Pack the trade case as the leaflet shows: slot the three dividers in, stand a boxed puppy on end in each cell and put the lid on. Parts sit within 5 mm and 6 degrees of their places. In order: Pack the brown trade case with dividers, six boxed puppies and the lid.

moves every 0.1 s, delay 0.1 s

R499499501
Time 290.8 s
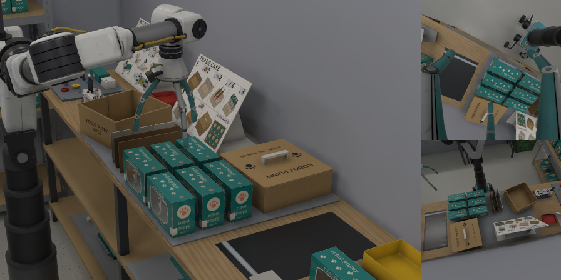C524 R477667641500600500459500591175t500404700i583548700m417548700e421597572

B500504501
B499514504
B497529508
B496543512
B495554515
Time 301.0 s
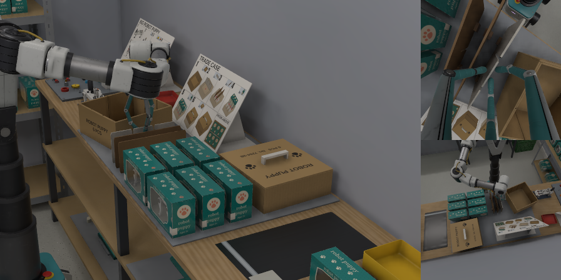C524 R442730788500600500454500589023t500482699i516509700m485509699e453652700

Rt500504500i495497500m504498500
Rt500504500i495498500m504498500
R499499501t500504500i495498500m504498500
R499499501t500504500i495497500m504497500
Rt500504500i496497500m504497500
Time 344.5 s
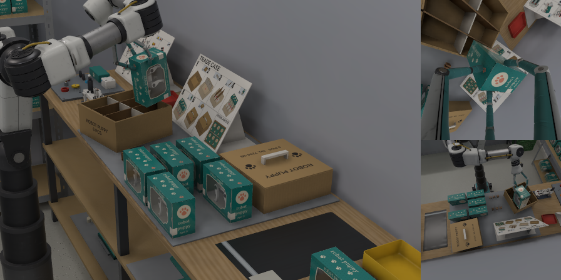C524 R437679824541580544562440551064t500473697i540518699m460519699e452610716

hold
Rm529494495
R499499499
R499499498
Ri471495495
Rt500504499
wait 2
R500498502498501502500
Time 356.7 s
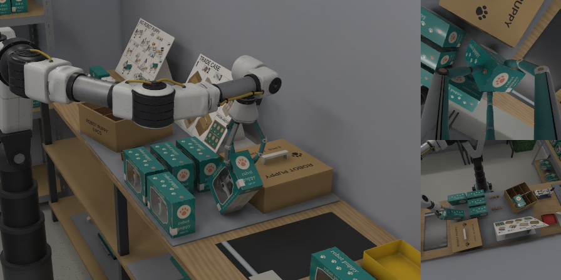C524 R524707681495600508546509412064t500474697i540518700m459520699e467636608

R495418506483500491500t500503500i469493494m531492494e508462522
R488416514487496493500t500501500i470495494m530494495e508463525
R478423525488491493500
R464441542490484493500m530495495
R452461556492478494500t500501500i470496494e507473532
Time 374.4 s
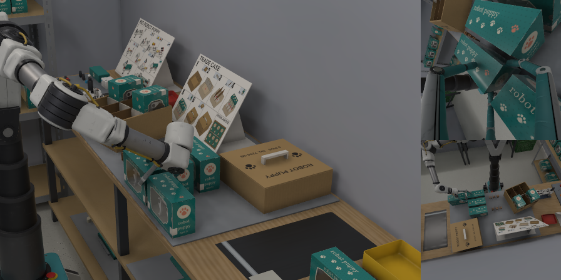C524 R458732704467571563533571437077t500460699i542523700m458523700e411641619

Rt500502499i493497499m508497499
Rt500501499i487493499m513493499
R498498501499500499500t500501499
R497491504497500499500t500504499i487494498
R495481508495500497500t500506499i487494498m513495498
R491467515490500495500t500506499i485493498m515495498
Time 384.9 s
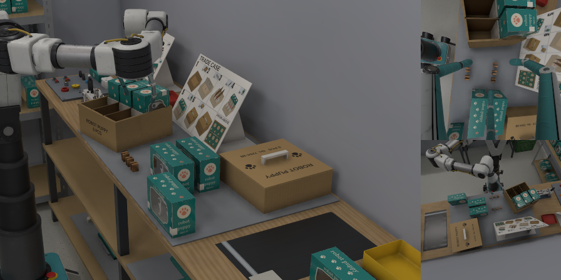C524 R446692777501593536600496508097t500445699i548528699m452527700e447627663

R528508408505521517500
R528509409504520518500
R528510409504520518500
R529512409503520519500
R529513409502520519500
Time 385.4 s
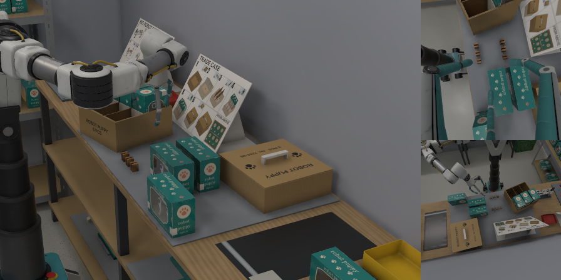C524 R457695740490589544596521480097t500445699i548528699m452527700e425633629

R529514409502519520500
R528514409501519520500
R528515408501518520500
R528515408501518520500
R528515409501518520500
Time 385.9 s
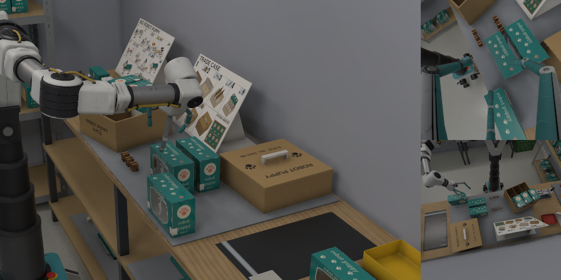C524 R468701704478583551578546457097t500445699i548528699m452527700e410634618

R528515409500519521500
R528516410500519521500
R526518413500518520500e531514521
R522525426500515516500
R517530442500511512500
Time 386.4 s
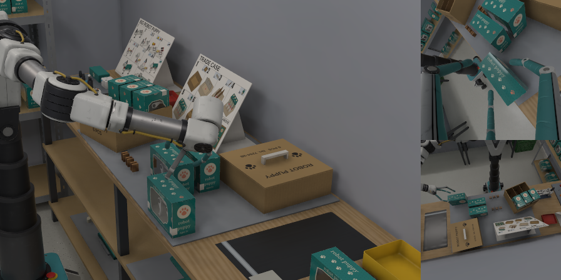C524 R480707668469574559548566442097t500445699i548528699m452527700e413637620

R510531463499507508500
R504528481
R501519494
hold
hold
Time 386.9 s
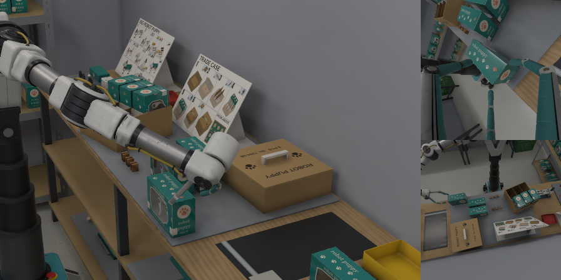C524 R485718652467570563533571438097t500445699i548528699m452527700e423644628

hold
hold
R497498501
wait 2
R496498502
hold
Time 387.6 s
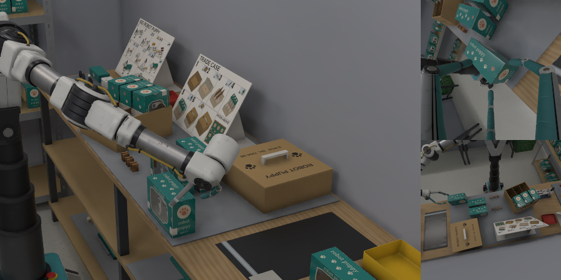C524 R485720652467571562533571438097t500445699i548528699m452527700e423645629

R496498502
hold
hold
hold
R495505504500501500500
R493513508
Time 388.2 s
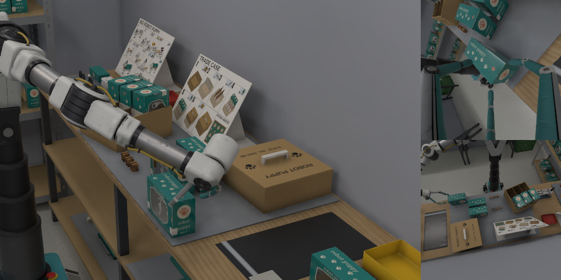C524 R485719652467571562533571438097t500445699i548528699m452527700e423645628

R491522512
R490527515
R491527514
R492523513
R494515509
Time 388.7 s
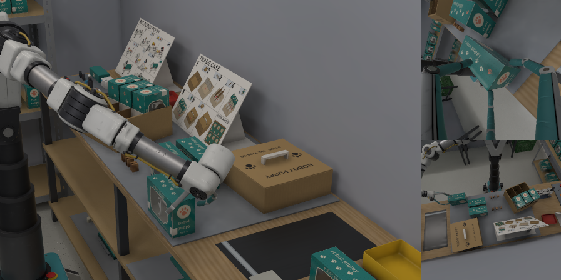C524 R482729656467571563533571437097t500445699i548528699m452527700e421647627

R496507505
hold
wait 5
R499498501
hold
hold
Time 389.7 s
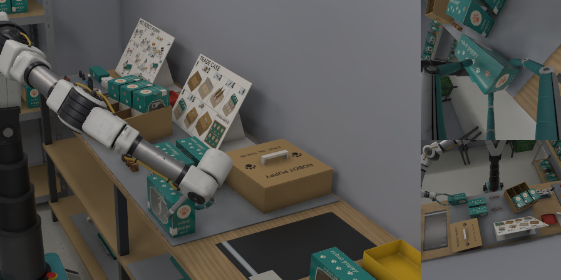C524 R482732658467571563533571437097t500445699i548528699m452527700e421648627

hold
hold
R497499501t500506500i495497500m505497500
Rt500512500i490494500m510495500
Rt500512500i489494500m511494500
R498499501t500512500i490494500m500501500
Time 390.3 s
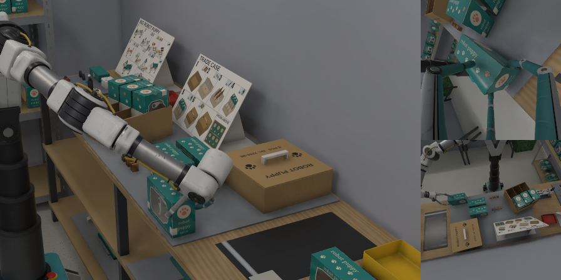C524 R482732658467571563533571437082t500455699i542524699m457524700e421648628

Rt500512500i500501500m499501500
Rt500501500i497499500m505498500
Rt500504499i488493498m516492498
R498498501t500510497i478487496m524487496
R498490502498500499500t500515496i474487495m526487495
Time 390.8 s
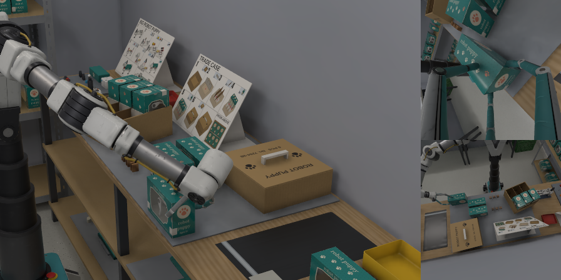C524 R482732658467571563533571437074t500463699i540522699m458523700e421648628

R498480501495500497500
R498465501490500494500t500511498i474489495m526489496
R497453501484500492500
R495445506475500488500i474490495m527490495
R493445510467500483500t500507499i473491494m527491495
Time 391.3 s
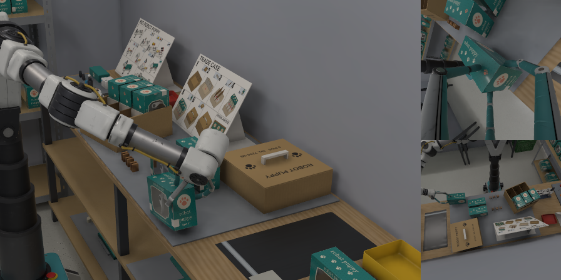C524 R482723657471579554537561430067t500469697i539519699m459521699e416641622

R492454513461500479500i472492494m527491495
R493462512459500478500t500505499i472493494m528492495
R495457510464500480500i473494495m528493495
R497444508470500483500i473495495
R498428506478501488500t500503500i472496495m528494495
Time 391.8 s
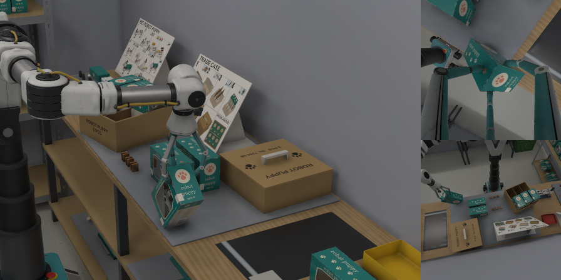C524 R481707659495600508546509412065t500473697i539519699m459520699e404633614

R496418506483500491500t500503499i477490495m524489495
R491418515488497494500
R483423528490493496500
R472443547494487498500t500504499i476494496m524493496
R464462562496482499500i476495496m524494496e520492514
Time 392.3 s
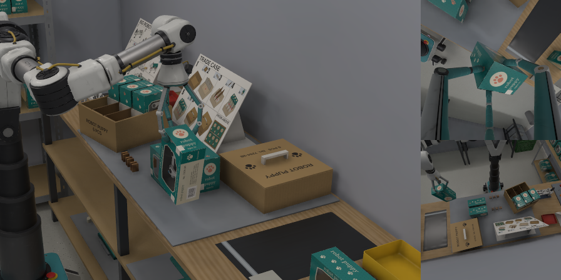C524 R479677663508599487549485414063t500473696i540516699m459518699e407630616

R458479573499479501500e520492515
R455487577500477501500
R454490578500477502500
R454490578501477502500
R454490578501477502500
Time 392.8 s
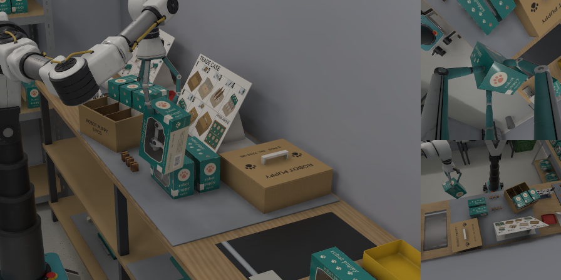C524 R463669691512599488572483433063t500474696i539517699m459518699e418627624

R454491578501477502500e538487539
R454491579501477502500i476495496e539482545
R454491579501477501500e537475550
R454491579501477500500m525494496e533466554
R454492578501477499500e530465560
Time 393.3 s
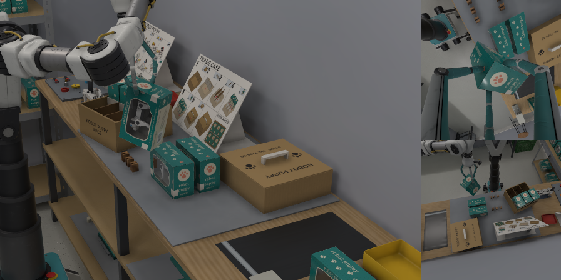C524 R446666723513599493590485458063t500474696i539517699m459518699e435620642

R453493577501477497500e528467567
R453494577501477496500e526473574
R453495577501477494500e522475580
R452496577501477493500e516476585
R452497578502477491500m525495496e508475588
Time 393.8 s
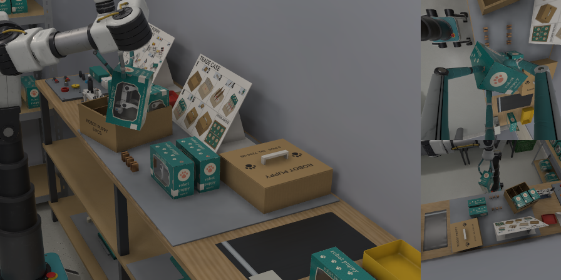C524 R429664754520598498597480488063t500474696i539517699m459518699e447606672

R452497577502477490500e500476590
R452498577503477489500i475495496e492477590
R452499577503477488500m525494496e485478589
R452500577503477487500e478479586
R452500576503477486500
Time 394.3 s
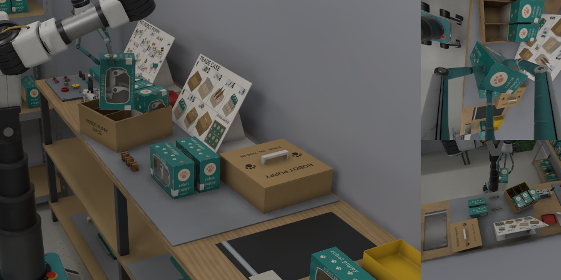C524 R411663786533594509592466518063t500474696i540517699m459519699e447596710

R452500576503477486500
R453500576504477487500i475496496
R454500574504477487500
R457500571503478487500
R461500563503480488500t500503500
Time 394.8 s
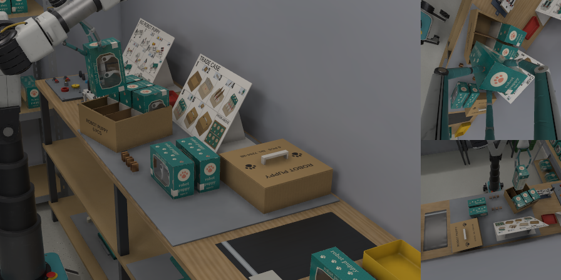C524 R394663817544587524575450543063t500474696i540517699m459519699e432589743

R467500553503483490500
R475499540503487493500
R482499528502491495500
R489499516
hold
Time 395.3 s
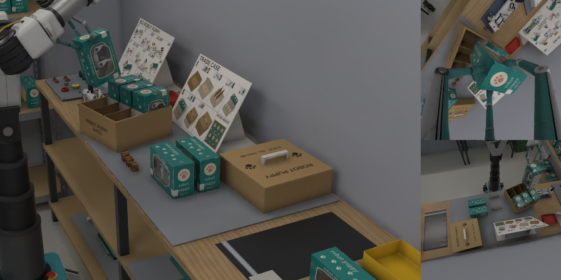C524 R383663836548581535559441555063t500474696i540517699m459519699e419588759

R497498502501499499500i474495495
R499498500
hold
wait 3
R499500498m526495496
hold
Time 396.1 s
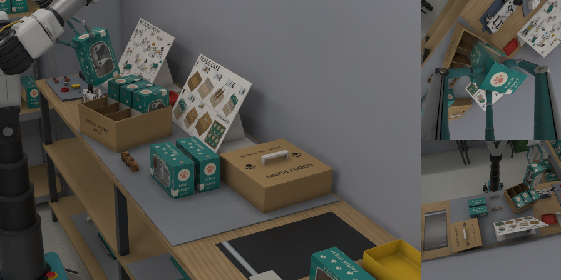C524 R382663838548580536558440556063t500474696i539517699m459519699e418588760

hold
Ri474496496
hold
hold
R500498500497500503500
R501499501494501506500i474495495
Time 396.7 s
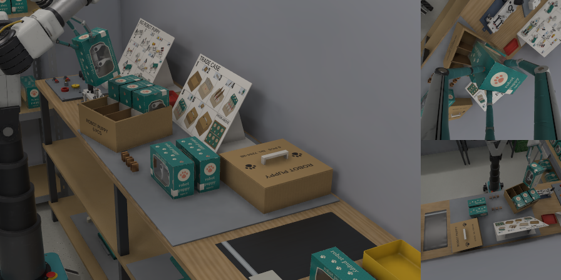C524 R382664837548580536558440556063t500474696i540518699m459519699e418588760

R502503502492502509500
R502511502492502509500
R502525502
R501537502497500503500
R501542501499500501500
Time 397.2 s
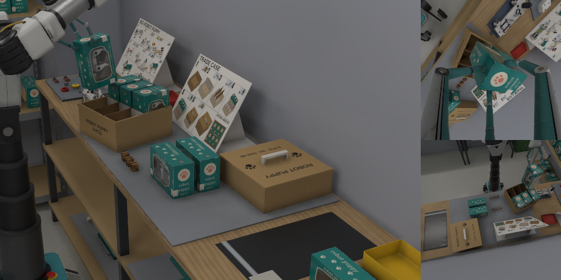C524 R383667837540587527564452559063t500474696i540518699m459519699e421592760

R501539501
R500531500
R499523500
R497515500
R496509501
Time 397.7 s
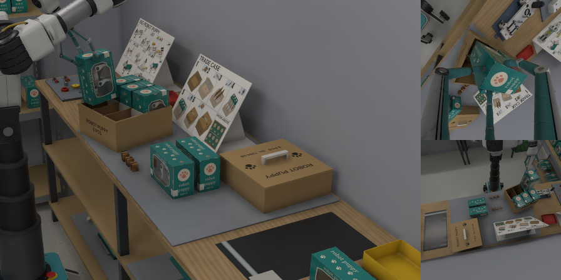C524 R384682838539588526565453560063t500474696i540518699m459519699e422600763

R495505499t500502500i473496495
R494503497
R496503497500500500500
R499504498500500501500
R504504500500500503500
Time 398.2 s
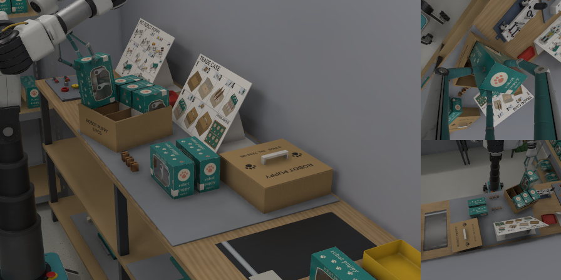C524 R382685837539588527565453560063t500474697i539518699m459519699e422601764

R508504500500500504500i474495495
R507503500500500504500
hold
Ri473495495
hold
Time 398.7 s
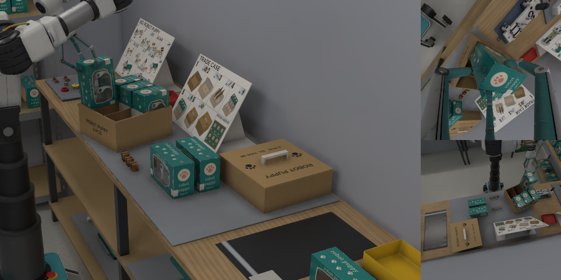C524 R384687837535590526567456560063t500474697i539518699m459519699e425603762

hold
R504504500500500503500
R509511501499499506500
R509523501
R506534500m527495496
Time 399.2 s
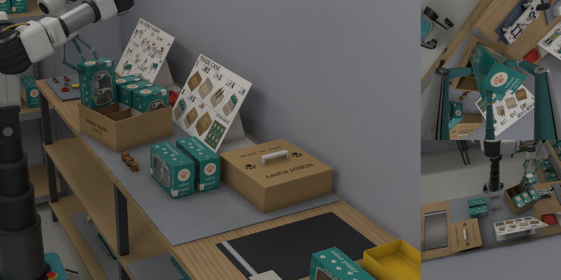C524 R386689838531591526568460561063t500474697i539518699m459519699e427605761

R501542500500500501500
R498545500
R498543500
R499539500
R498530499
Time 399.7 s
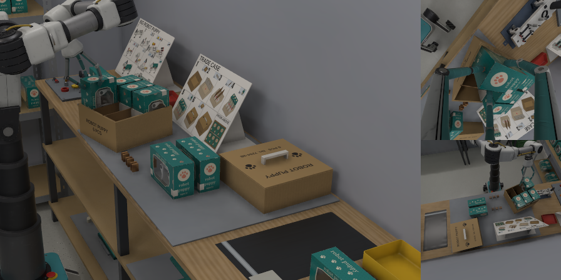C524 R387706838529592525569461561063t500474697i539518699m459519699e429614762

R498521500
R498512500
hold
R499501500
hold
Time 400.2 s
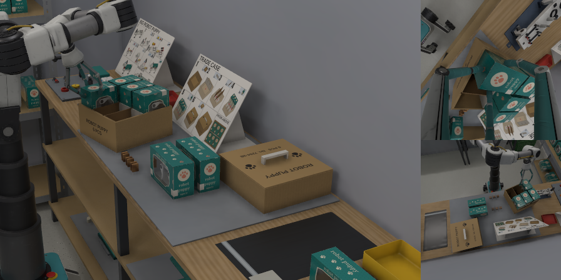C524 R387714838529592525569461561063t500475697i539518699m459520699e429619763

hold
R499499500500500500500t500501500i486497498m514497498
R499498500t500499500i500500501m500499500
Ri501501500m499501500
R499497500t500498500i501501500m499501500
R499490500t500498500i501501499m499502500
R499479500t500497500i501502500m498502500
R500461499t500486502i505506500m494506500
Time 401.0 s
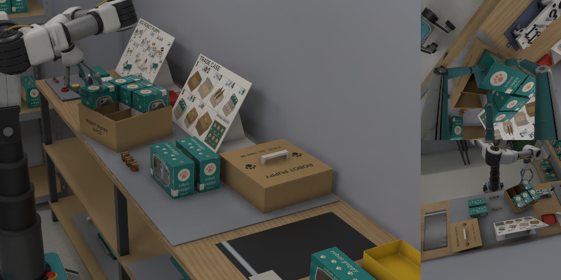C524 R387712838529592525569461561070t500472697i543519699m456521699e429619763

R502448496501501501500t500488502i501504500m499503500
R513446481503506505500t500486502i504505500m496505500
R526454463505513510500t500487501i505505500m495505500
R543471444507519515500i504504500m496503500
R553487430509523519500i500501500m500501500
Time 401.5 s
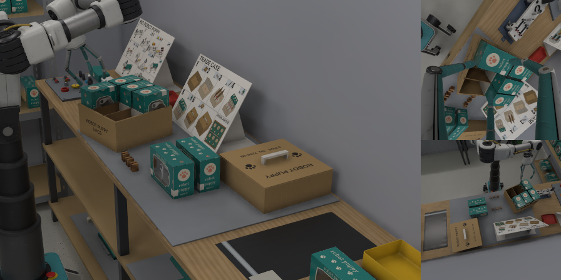C524 R391694831526593527576464554096t500450699i549527700m449529700e434610754

R558498422510526522500i497499500m503499500
R560503419511527522500t500499500m504498500
R559505418510528522500i498499500m504498500
R559507419510527522500
R559508420509527523500
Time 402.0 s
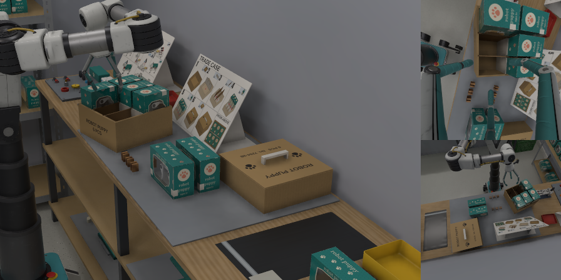C524 R414694801508594534597484519094t500447699i547527700m453527700e453619707

R559509421508527523500
R559510421506527524500e458529377
R559510421505526524500e449523391
R559512421504526525500e446518408
R560512422504526525500e446516423
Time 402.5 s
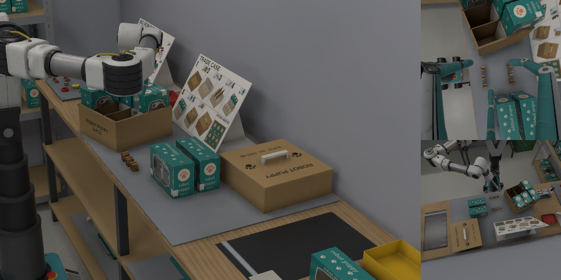C524 R437697770492590543597517482094t500447699i546527700m454527700e444633654

R560515421503525526500e451511439
R560516421502525526500
R559517421502524527500
R559517422501524527500
R558517422501523527500
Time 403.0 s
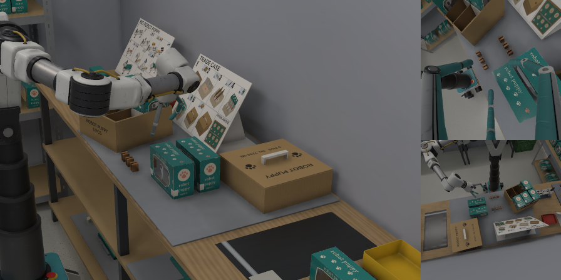C524 R461703739477582552573550454094t500447699i546527700m454527700e426638631

R557519424501523526500
R548526434501520522500
R538532448500516517500e509512510
R523534467500510511500
R512530482
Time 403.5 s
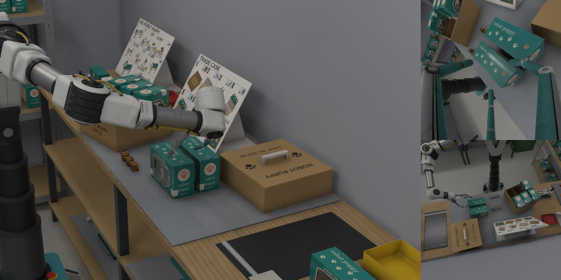C524 R480713713467572561538570439094t500447699i546527700m454527700e424642629

R504520493
R500510498499501500500
hold
hold
hold
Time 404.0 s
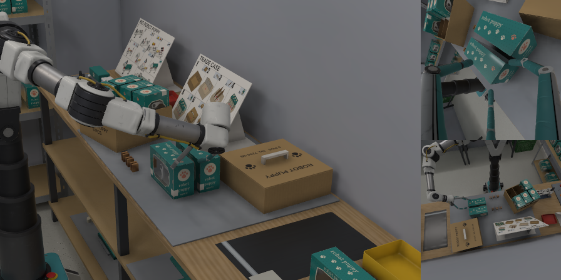C524 R483720710467571562534571438094t500447699i546527700m454527700e426645631

hold
hold
R498498501
R498497502
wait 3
R497506504
R495513508
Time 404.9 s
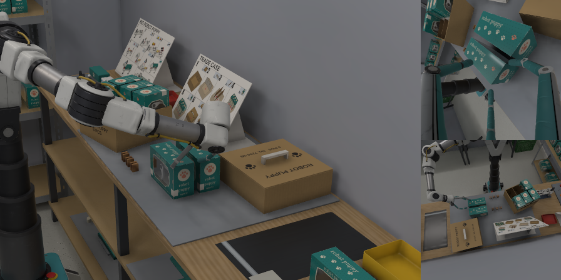C524 R483719710467571562534570437094t500447699i546527700m454527700e426645631

R492523512
R491528514
R491528514
R492524512
R494515508
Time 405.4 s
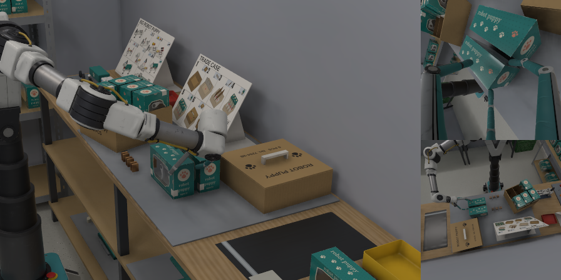C524 R481728714467571562534570438094t500447699i546527700m454527700e427648633

R496507505500501500500
hold
hold
R499499501i502500500
hold
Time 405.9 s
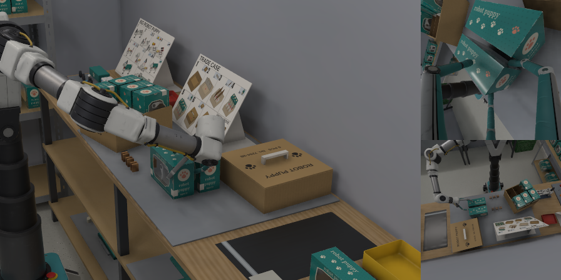C524 R479732716467571562533571437093t500447699i545527699m454527700e427649633

Rt500506500i496496500m505497500
Rt500511500i491494500m510494500
R499500501t500512500i490494500m510494500
Rt500512500i500501500m499501500
Rt500512500
Rt500502499i493498499m507497499
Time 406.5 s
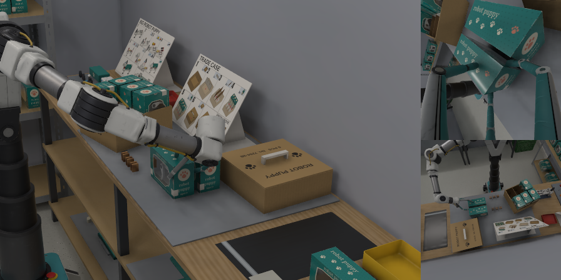C524 R480732716467571562533571437077t500462700i542523700m457524700e427649634

Rt500501499i487493499m514492499
Rt500501499
R498494500499500499500t500504499i487494498m513494498
R498486500497500498500t500506499i486495498m514495498
R499472500492500496500t500507499i485494498m516495498
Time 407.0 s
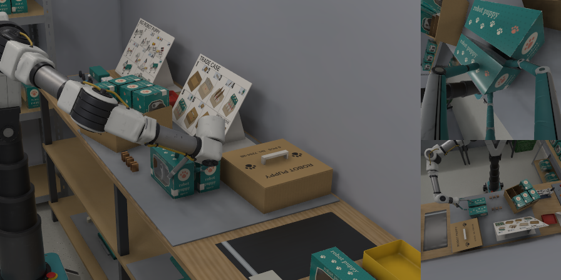C524 R479732716467571562533570437073t500463699i540521699m458522700e427649634

R499456500487500493500t500507499i483494498m518494498
R497445504479499489500t500507499i481493497m520493497
R494442509470499484500i478493497m522492497e504464499
R492449512462499480500t500505499i476492496m524492496e512466509
R492461513458500478500i474492495m525493495e521468520
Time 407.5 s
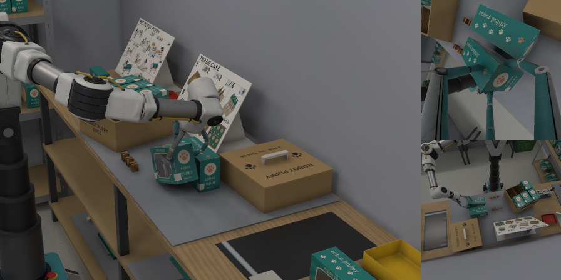C524 R479716716477588542542548423067t500470698i540519700m459520700e426640631

R494461512460501479500t500505499i472493495m527493495
R497449509467501482500t500506499i470493494m529493495
R498431506475501486500i470494494
R498417504482500489500t500504499i476490495m524490495
R491414510486496491500
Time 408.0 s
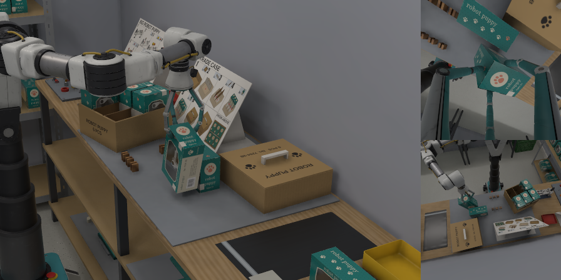C524 R479698717502600497547497412063t500475697i540518699m459520699e434628640

R480419523488488491500i476491495
R466434540489478491500t500504499i475494496m524493496e516466534
R453454556491468490500e517470538
R445470565493462489500e517474542
R440481570494458489500e515471544
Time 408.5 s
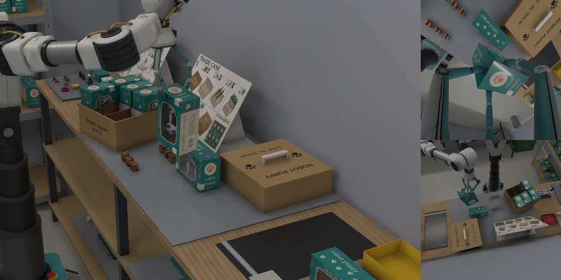C524 R470671729518597485565477427062t500474697i540516699m459518699e441615652

R439486571496457489500e511466547
R439488570497457489500e509467550
R439490569498457489500m525494496e508472552
R439492569499457489500i475495495e507477554
R440493569500456489500e504479555
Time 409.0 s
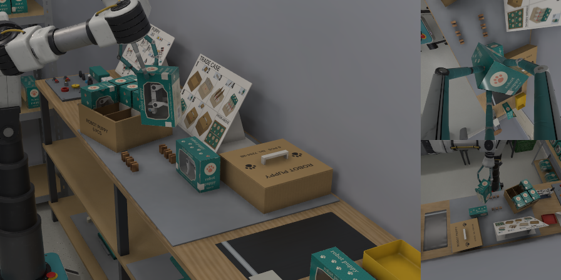C524 R448665757539592497589461476062t500474697i540516699m459518699e446602673

R441495569501456489500e502483554
R442496567502457489500e501487551
R443498566503458490500e499491549
R447498561504461491500
R454499553504465492500
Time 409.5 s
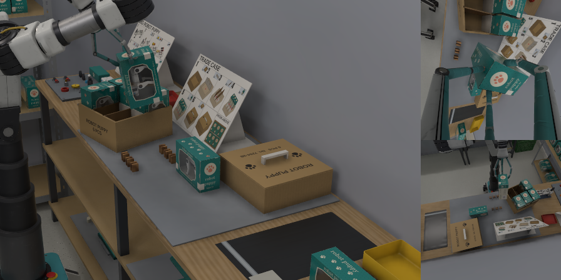C524 R426663786546585524581448528062t500475696i540517699m459518699e447594697

R463499542504472493500
R473499531503479495500
R482499521502486497500
hold
R495499505501497499500m526495495
